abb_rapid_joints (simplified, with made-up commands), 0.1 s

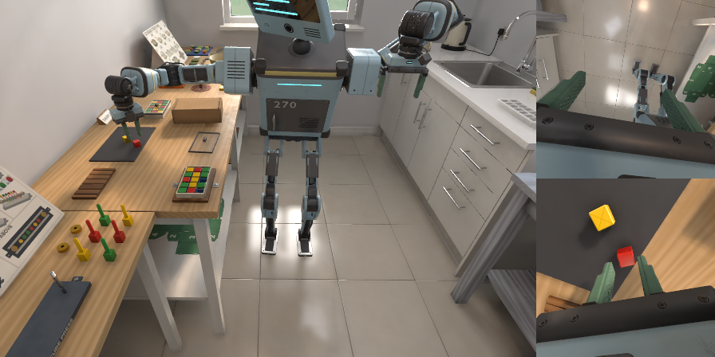R joints -38 67 77 99 -98 102 -59, 256 -671 61, -2 0 -100, -70 71 2, 34. L joints 30 129 27 122 -43 90 -140, 332 320 299, 0 0 -100, 0 -100 0, 110. Torso joints 395. Base. Camera 1331 -51 675, -80 -5 -60, -6 100 1
T_ROB_R: MoveAbsJ [-38.0,66.7,76.8,98.8,-97.9,101.5,-58.9], v10, fine, tool0;
T_ROB_R: g_MoveTo 34.5;
T_ROB_L: MoveAbsJ [29.9,128.7,26.6,121.6,-42.8,89.9,-139.7], v10, fine, tool0;
T_ROB_L: g_MoveTo 110.0;
Set_torso [394.9];
Set_base [0.0,0.0,0.0];

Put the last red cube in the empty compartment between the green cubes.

T_ROB_R: MoveAbsJ [-38.0,66.7,76.4,99.0,-98.0,101.1,-58.7], v20, fine, tool0;
Set_base [0.2,-0.1,0.0];
